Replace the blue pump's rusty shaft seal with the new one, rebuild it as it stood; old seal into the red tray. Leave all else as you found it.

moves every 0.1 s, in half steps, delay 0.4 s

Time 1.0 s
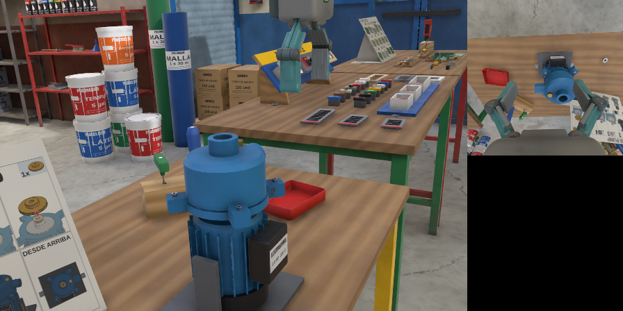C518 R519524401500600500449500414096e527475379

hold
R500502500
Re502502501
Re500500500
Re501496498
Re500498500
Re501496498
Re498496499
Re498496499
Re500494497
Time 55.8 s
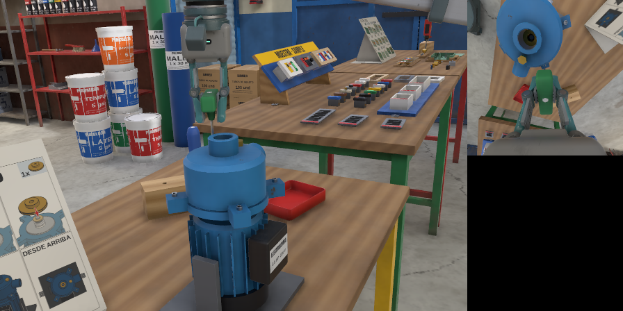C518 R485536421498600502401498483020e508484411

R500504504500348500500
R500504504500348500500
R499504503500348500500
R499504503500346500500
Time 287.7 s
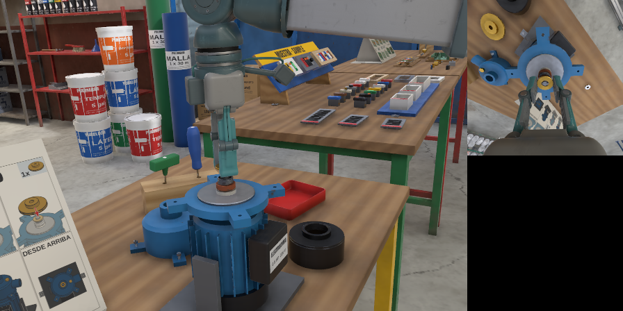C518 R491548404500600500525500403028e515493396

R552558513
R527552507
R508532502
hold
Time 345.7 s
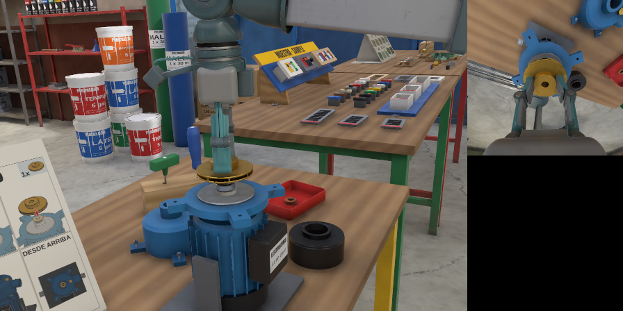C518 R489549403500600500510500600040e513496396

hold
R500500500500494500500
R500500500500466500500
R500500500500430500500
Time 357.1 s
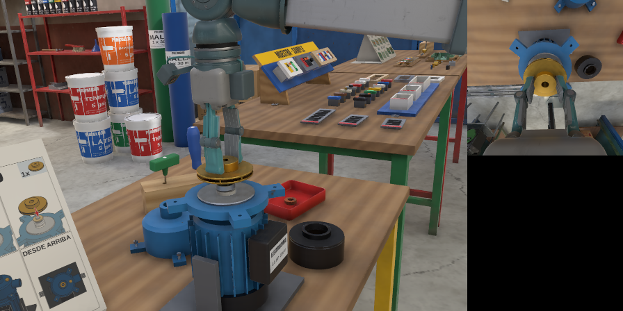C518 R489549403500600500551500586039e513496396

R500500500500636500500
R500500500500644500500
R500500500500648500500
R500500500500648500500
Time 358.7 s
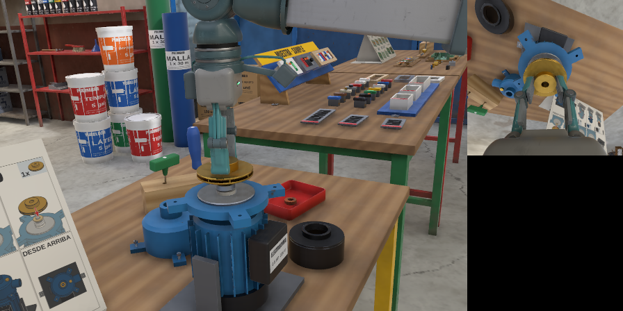C518 R489549403500600500460500408039e513496396

R500500500499650498500
R500500500499650498500
R500500500499648498500
R500500500501648497500
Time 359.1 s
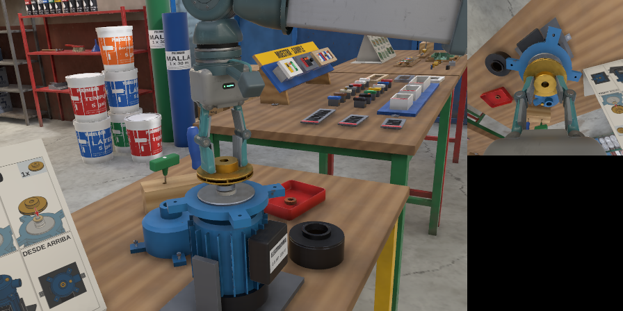C518 R489549403500600500404500472039e513496396

R500500500501648497500
R500500500499648498500
R500500500500640500500
R500500500500626500500
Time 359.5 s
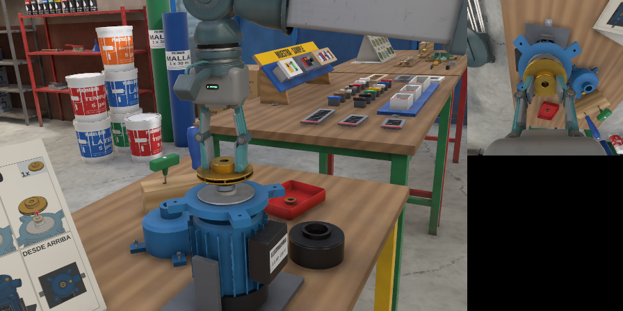C518 R489549403500600500417500555039e513496396

R500500500500596500500
R500500500500558500500
hold
hold
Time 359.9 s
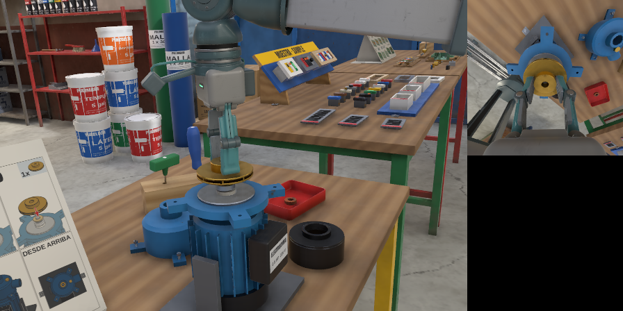C518 R489549403500600500484500599039e513496396

hold
hold
R500500500500500500514
hold
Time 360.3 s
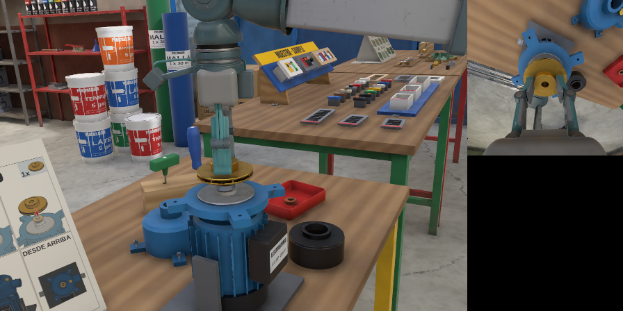C518 R489549403500600500509500600039e513496396

hold
hold
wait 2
R500500500500494500507
R500500500500468500500
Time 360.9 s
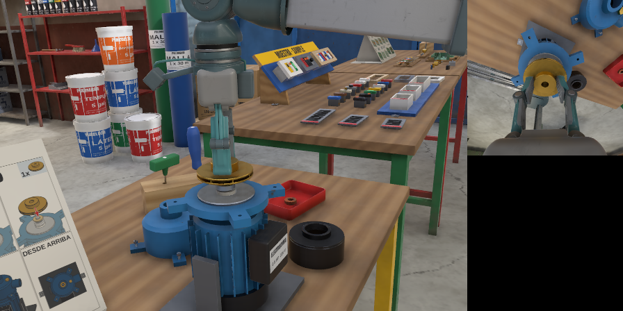C518 R489549403500600500509500600052e513496396

R500500500500436500509
R500500500500402500500
R500500500500378500508
R500500500500366500500
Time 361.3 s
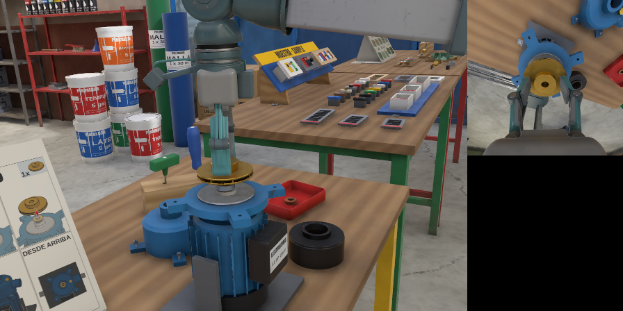C518 R489549403500600500507500600060e513496396

R500500500500362500508
R500500500500360500500
R500500500500360500509
R500500500500360500500
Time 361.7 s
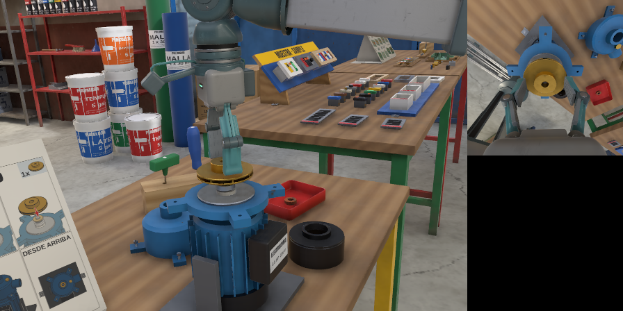C518 R489549403500600500452500588073e513496396

R500500500500360500509
R500500500500360500500
R500500500499360498504
R500500500499360498500
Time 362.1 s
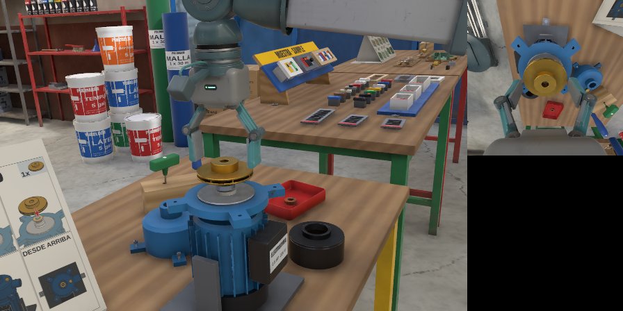C518 R489549403500600500403500525087e513496396

R500500500500360500500
R500502500498360501500
R500506500498360501500
R500508500500360500500
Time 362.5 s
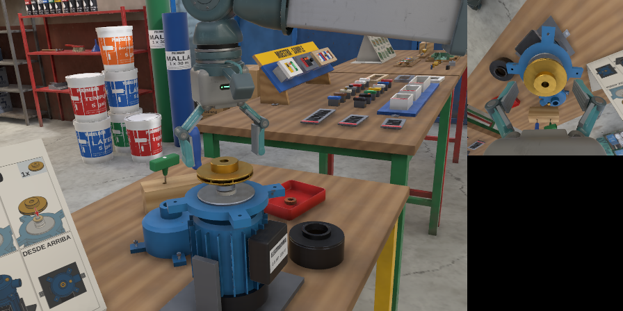C518 R489549403500600500416500446096e513496396

R500510500500360500500
R500512500500360500500
R500512500500360500500
R500512500500360500500
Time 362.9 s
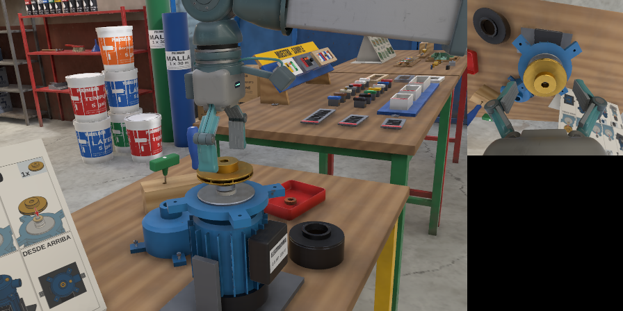C518 R489550403500600499483499401096e513497396

R499512498500360500500
R499512498498360501500
R500512500498360501500
R500512500498360501500
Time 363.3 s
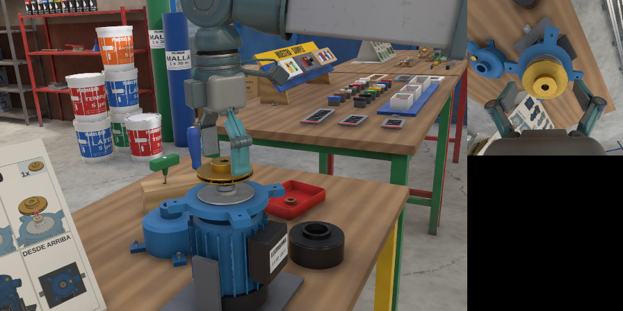C518 R489552403501600500561499420096e513498396

R500510500501362502500
R500506500501374502500
R500502500500392500460
R500500500500428500460
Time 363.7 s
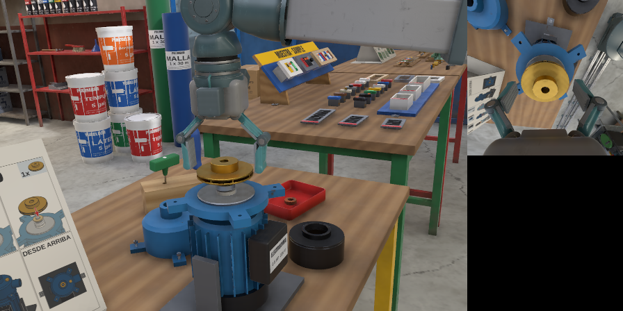C518 R489554403501600499600499491096e513500396

R500500500500464500460
R500500500500488500460
R500500500500498500460
R500500500500500500490
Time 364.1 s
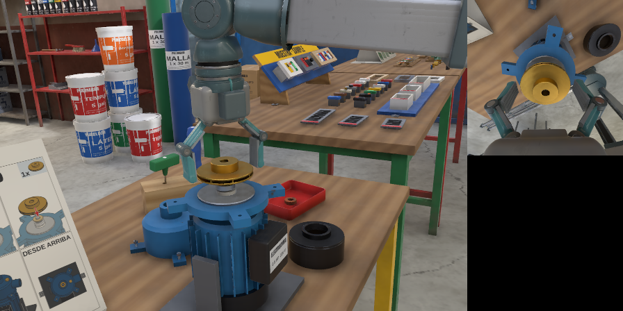C518 R489555403500600500582500558095e513501396

R500500500500506500490
R500500500500534500490
R500500500500570500500
R500500500500606500500
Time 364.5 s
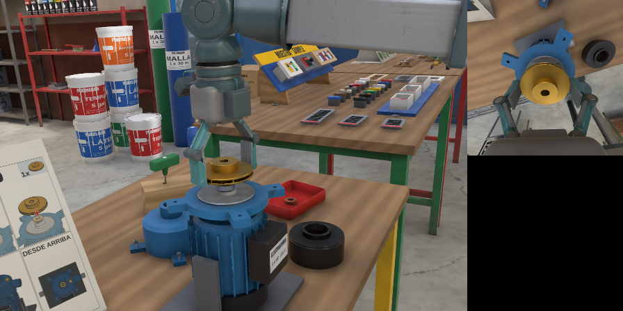C518 R489555403500600500576500565083e513501396

R500500500500630500500
R500500500500642500500
R500500500500648500500
R500500500500650500500
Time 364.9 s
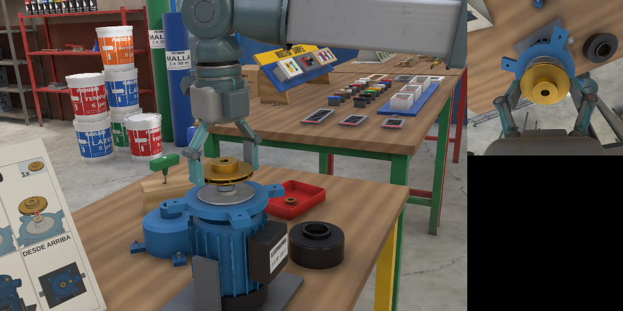C518 R489555403500600500589500545083e513501396

R500500500500650500500
R500500500500650500500
R500500500500650500500
R500500500500650500500
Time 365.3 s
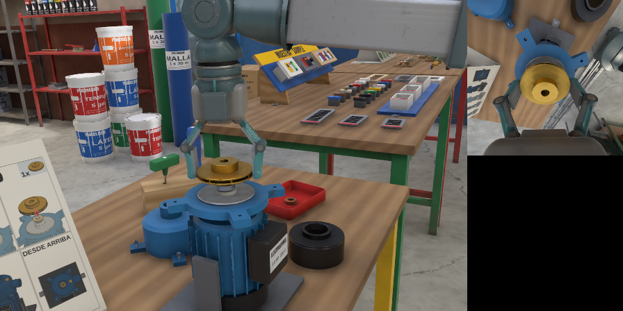C518 R489555403500600500594500465083e513501396

R500500500500644500500
R500500500499616498500
R500500500499584498500
R500500500500550500500
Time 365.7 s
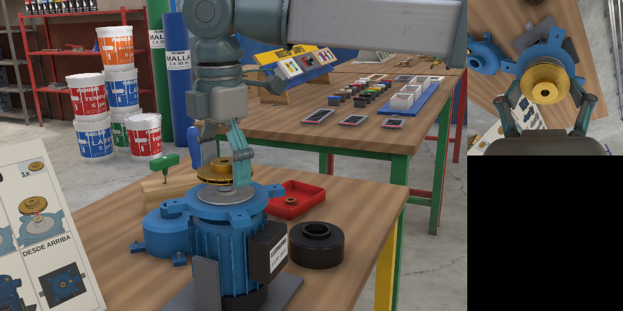C518 R489555403500600500532500405083e513501396

R497498499503528501500
R500498500
hold
hold
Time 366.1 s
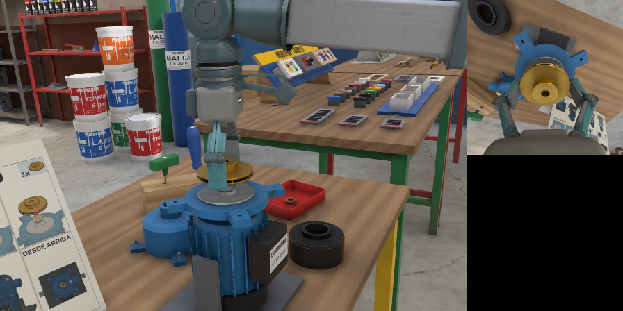C518 R490555403501600499472499404084e513501396

R500498500500502500500
hold
R500498500500512500500
R500498500500534500500
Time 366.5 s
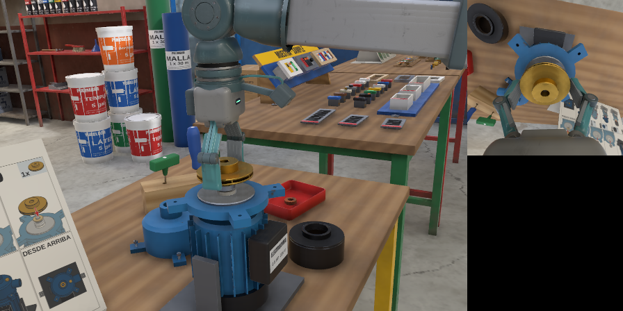C518 R489555403500600500465500406083e513501396

R500498500500542500500
R500498500500532500500
hold
hold
hold
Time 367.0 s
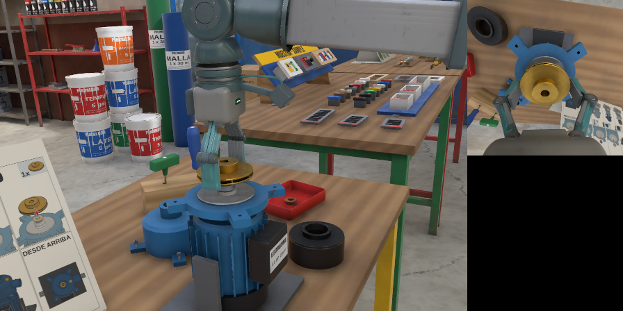C518 R489555403500600500456500410082e513501396

hold
R502498499500508500513
hold
hold
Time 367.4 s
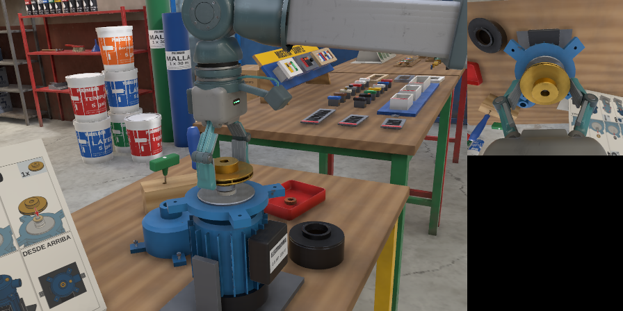C518 R489555403500600500449500414083e513501396

hold
hold
hold
hold
hold
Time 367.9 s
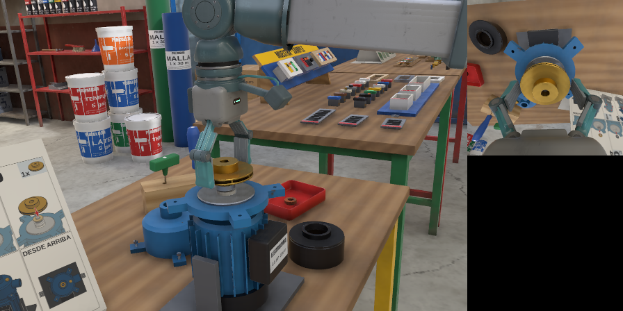C518 R490555403500600500447500415096e513501396

R500478500
R501452502
R509424507
R520418518500500500494
R549440541
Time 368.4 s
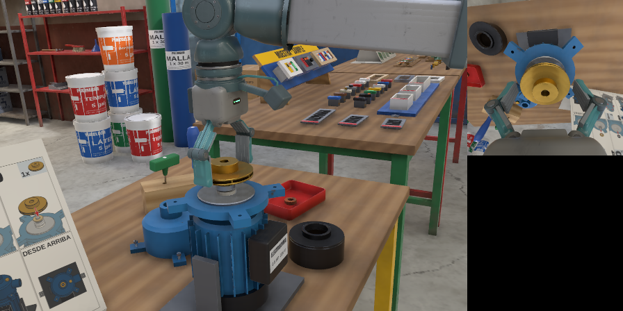C518 R490554403500600500446500416096e513500396

R577472564500500500490
R598502579
R602520582500500500495
R597544578
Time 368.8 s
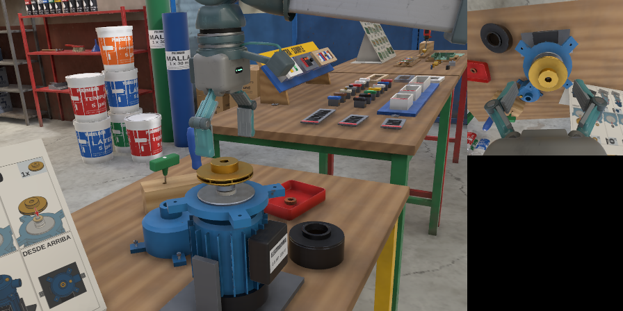C518 R493542406500600500446500416091e516490398

R588568571500500500495
R576590562
R564606553502500499495
R554616545
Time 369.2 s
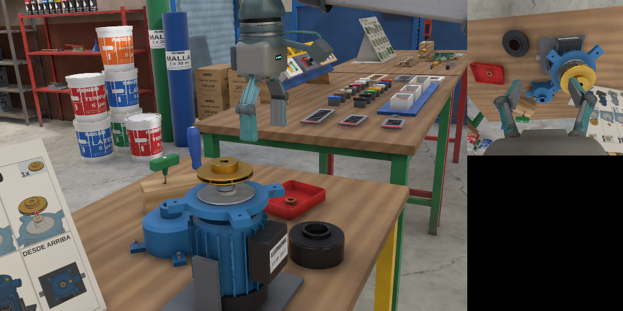C518 R509544419500600500446500416081e532492409

R549620541502500499495
R544620535
R540616532
R530598524
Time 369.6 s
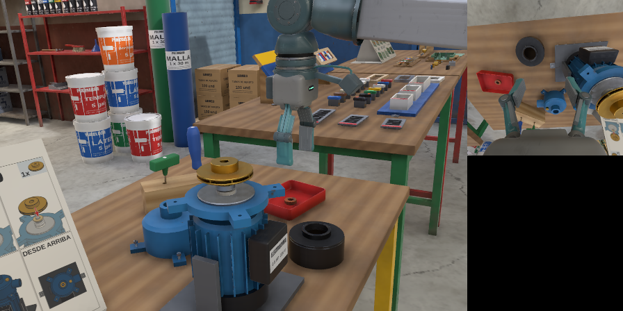C518 R521561429500600500447500415072e543507417

R522576517
R511546510
R505522504500500500497
hold
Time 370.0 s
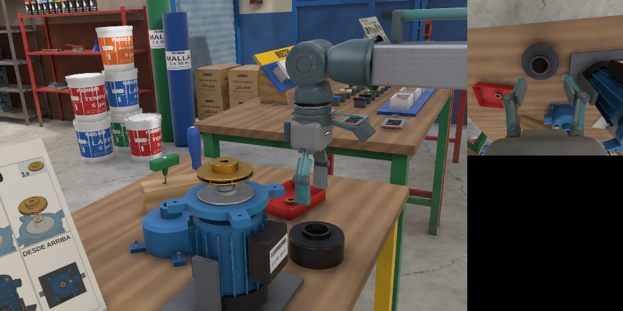C518 R528581435500600500446500416068e549524422

hold
hold
hold
hold
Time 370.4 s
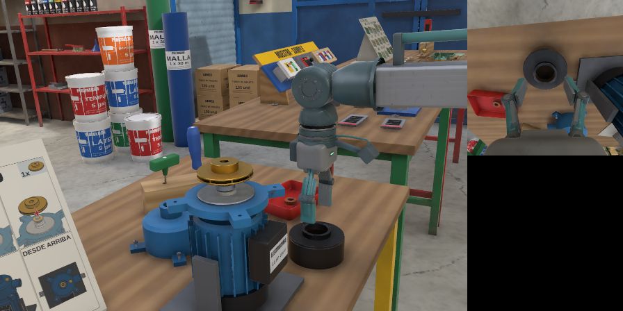C518 R529587436500600500446500416067e550528423

hold
R499516498
R499530498
R499538498
R500536500
R500530500
R500524500
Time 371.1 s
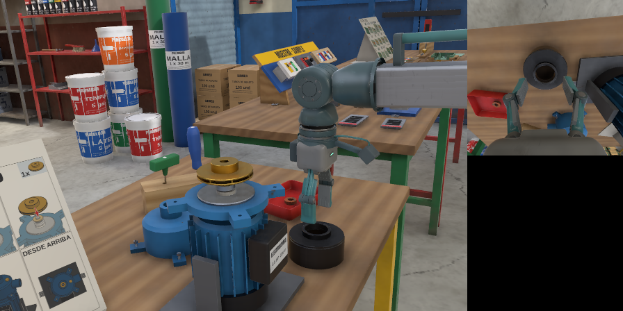C518 R529588436500600500446500416065e550530423

R500516500
hold
hold
R500502500500500500460
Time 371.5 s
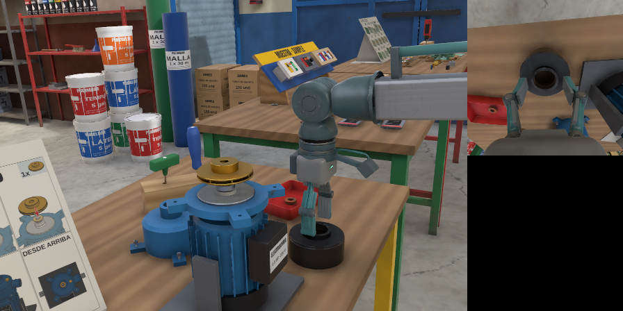C518 R529594436500600500446500416065e550535423

R500500500500500500460
R500500500500500500460
R500500500500500500460
R500500500500500500460
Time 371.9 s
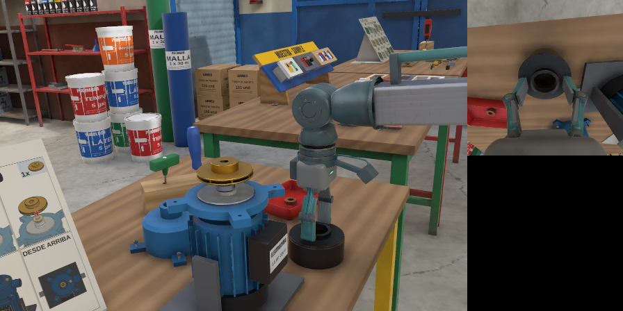C518 R529595436500600500446500416065e550536423

R500500500500500500490
R500500500500500500490
R500500500500500500490
hold
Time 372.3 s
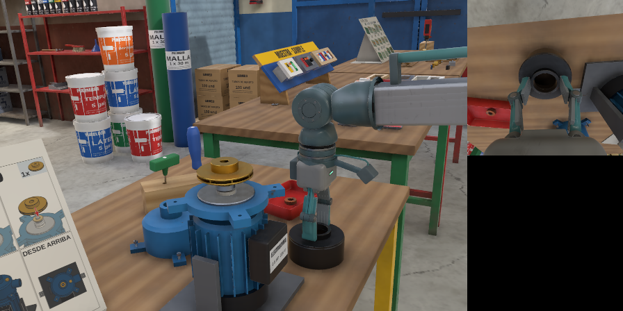C518 R529595436500600500446500416053e550536423

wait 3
R500476500
R499448498
R491412493
R483386487
R473372479
R467368471
R463368469
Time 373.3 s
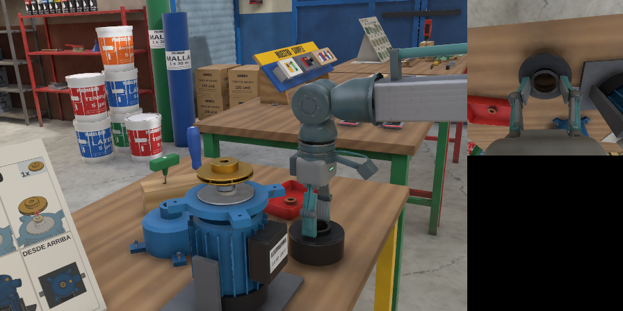C518 R529590436500600500446500416053e550530422

R459370466
R455370464
R454372462
R450376458
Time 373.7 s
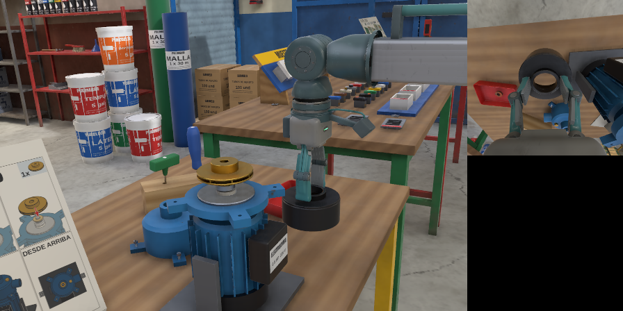C518 R525569432500600500446500416053e545511419

R442384453
R428406440
R412432429
R402464421
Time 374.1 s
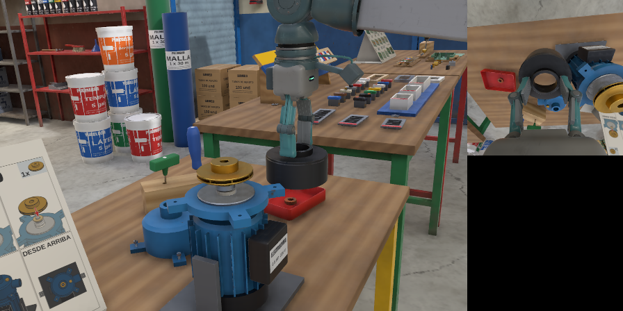C518 R517547426500600500446500416053e538492414

R401484419
R417498430
R436504447
R463504469
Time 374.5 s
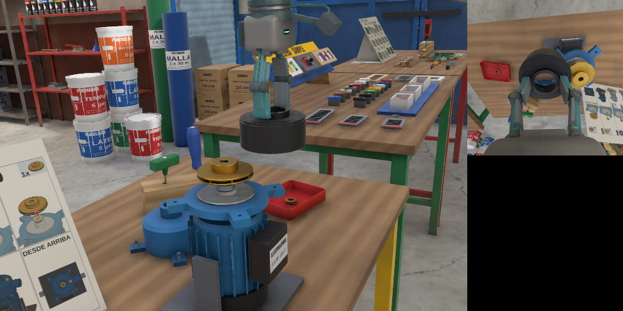C518 R504532416500600500446500416053e524480404

hold
hold
R499498498
hold
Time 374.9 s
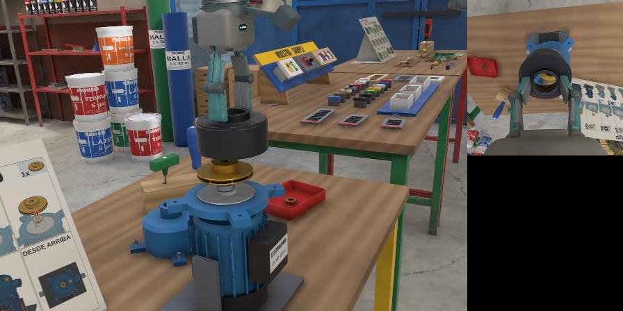C518 R491531404500600500446501416053e513480396

hold
R500514500
R500530500
R500544500
R500550500
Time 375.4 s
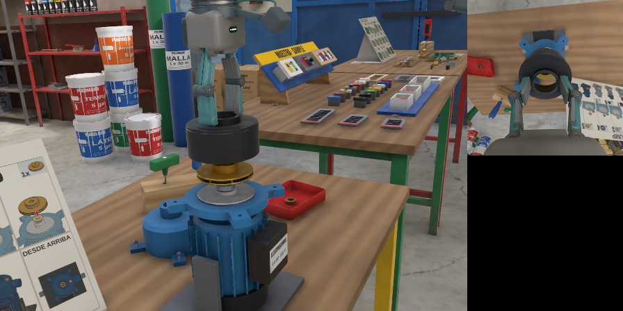C518 R489531403500600500446500416053e513480396

R500550500
R500548500
R500540500
R500532500
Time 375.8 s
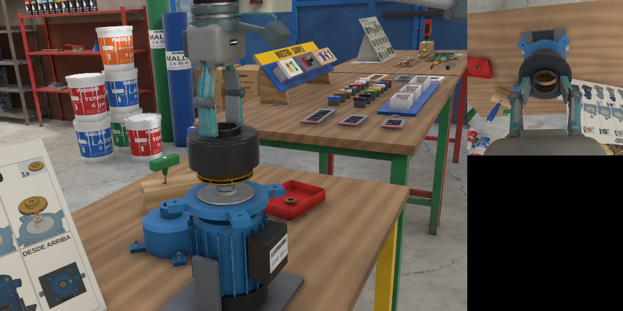C518 R489538403500600500446500416053e513486396

R500524500
R500522500
hold
hold
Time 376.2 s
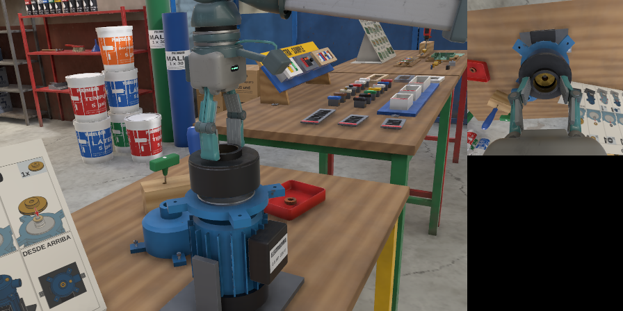C518 R489545403500600500446500416053e513492396

hold
R500500500500500500513
hold
hold
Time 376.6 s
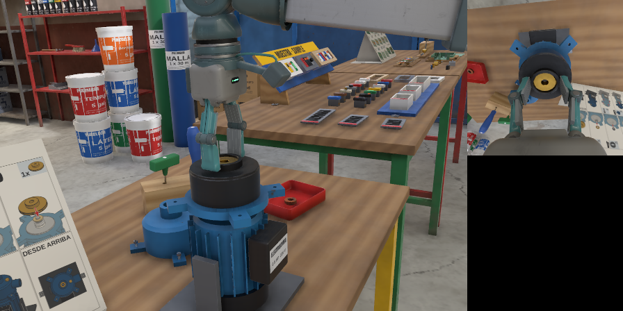C518 R489548403500600500446500416053e513495396

hold
hold
hold
R500478500
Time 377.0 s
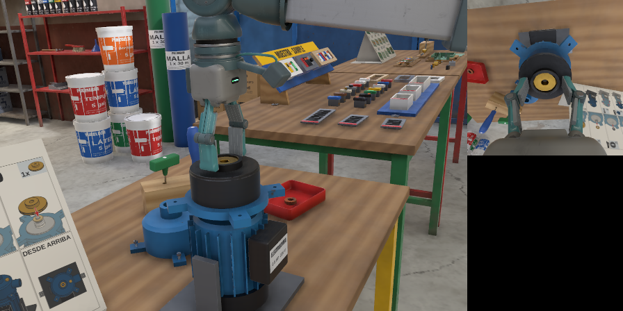C518 R489548403500600500446500416066e513495396

R497456506500500500493
R481452535
R463464568500498500485
R447486599
R441504612500498500487
R440526614500498500500
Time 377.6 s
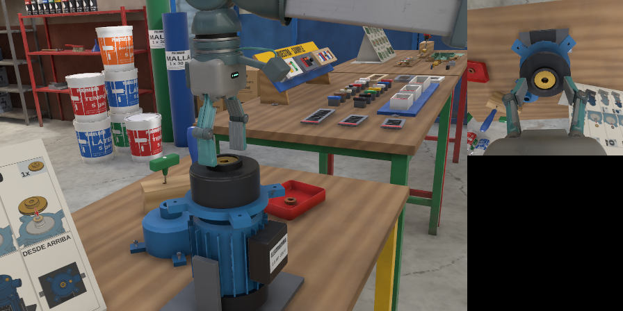C518 R489544404500600500446500416066e512490397

R441546612500498500490
R444568602500498500500
R449584595500498500490
R452592588
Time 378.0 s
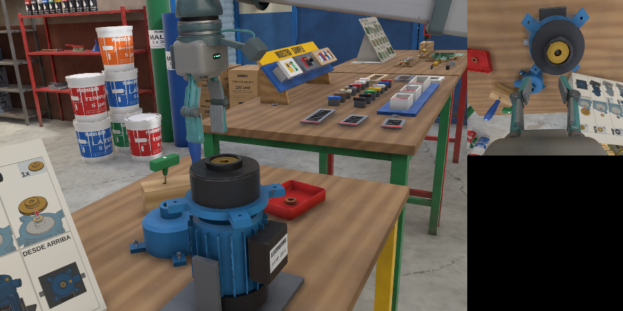C518 R480541420500600500447500415044e502489413

R456598586501498502491
R455596582
R460592577501498502495
R466576564
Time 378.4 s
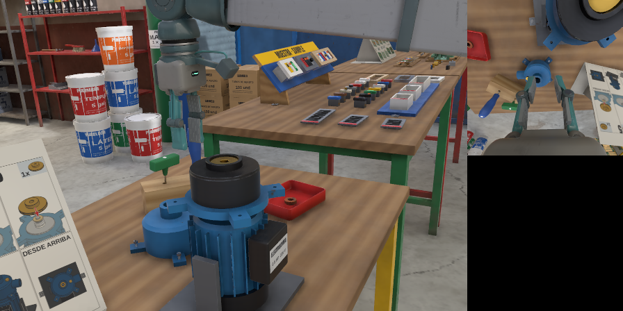C518 R471553437501600499448500414029e492500429

R473556549
R484534528
hold
R499504505
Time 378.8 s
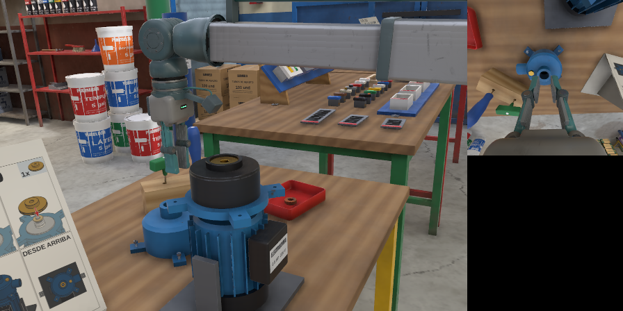C518 R464569451500600500449500414019e485514441

hold
hold
hold
R500518500
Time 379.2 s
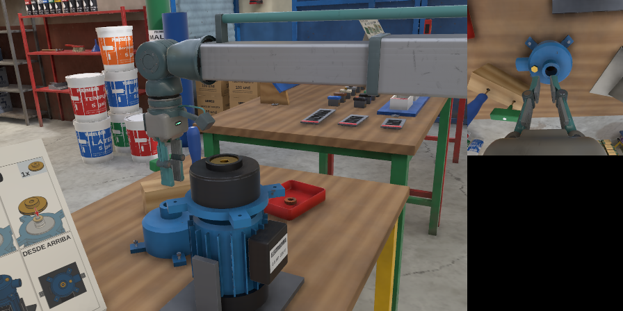C518 R461575456500600500449500414019e483518444

R499536498
R499550498
R499552498
R500544500
R500534500
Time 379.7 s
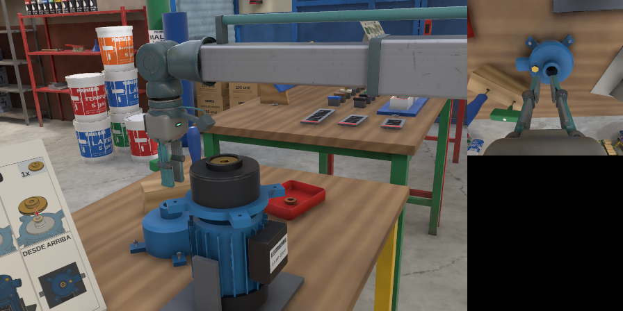C518 R461577456500600500449500414019e483520444

R500530500
R500526500
R500518500
hold
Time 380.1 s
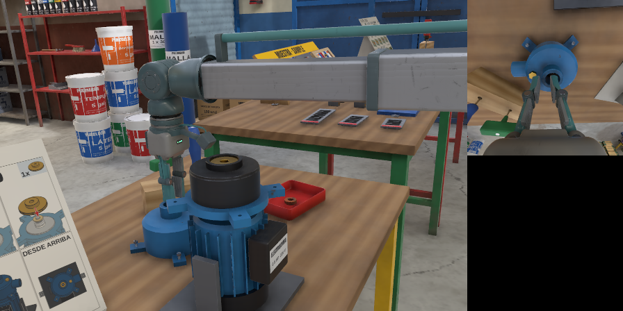C518 R461585456500600500449500414019e483527444

hold
R500500500500500500481
hold
hold
